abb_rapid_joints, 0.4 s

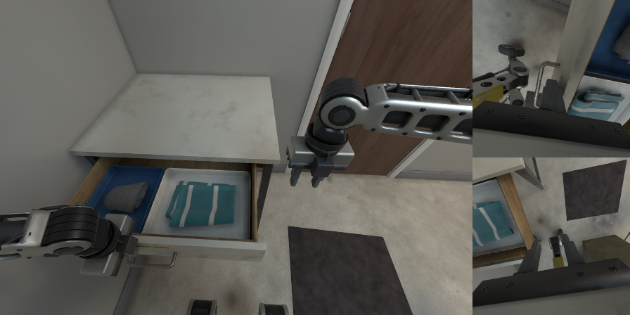R joints 86 44 -94 117 84 -85 74, 378 -144 217, 0 0 -100, -1 -100 0, 40. L joints 48 77 -97 137 40 -65 162, 237 270 79, 10 0 -99, 99 0 10, 0. Torso joints 413. Base. Head 3 49. Camera 118 4 588, 66 3 -75, 5 -100 0
T_ROB_R: MoveAbsJ [85.8,43.7,-94.3,116.9,84.1,-85.1,73.9], vmax, fine, tool0;
T_ROB_R: g_MoveTo 40.0;
T_ROB_L: MoveAbsJ [48.1,77.1,-96.6,136.6,40.4,-64.9,161.8], vmax, fine, tool0;
T_ROB_L: g_MoveTo 0.0;
Set_torso [412.5];
Set_base [0.0,0.0,0.0];
Set_head [2.9,48.7];

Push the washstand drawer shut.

T_ROB_R: MoveAbsJ [85.8,43.6,-94.3,116.7,84.1,-85.0,73.8], vmax, fine, tool0;
T_ROB_L: MoveAbsJ [50.7,70.2,-91.6,126.8,41.2,-63.3,159.0], vmax, fine, tool0;
Set_base [-0.2,0.0,0.0];
